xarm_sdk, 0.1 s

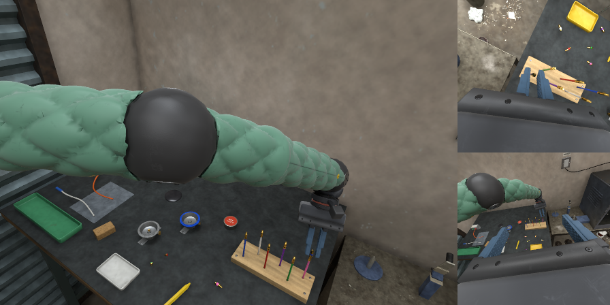R 635 -121 560, 53 78 -34, 84 -55 5, 110. L 951 258 142, -20 -46 -87, -92 40 0, 15. Camera 648 -154 727, 12 83 -54, 99 -11 6
right.set_servo_cartesian([635.4, -121.2, 560.4, 172.1, -69.9, 64.1])
right.set_gripper_position(850)
left.set_servo_cartesian([951.1, 258.3, 142.5, 179.9, -29.9, -113.3])
left.set_gripper_position(115)

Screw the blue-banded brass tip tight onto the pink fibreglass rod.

right.set_servo_cartesian([635.6, -121.1, 560.2, 172.3, -69.9, 64.0])
left.set_servo_cartesian([950.0, 257.4, 142.5, 179.9, -29.8, -82.4])
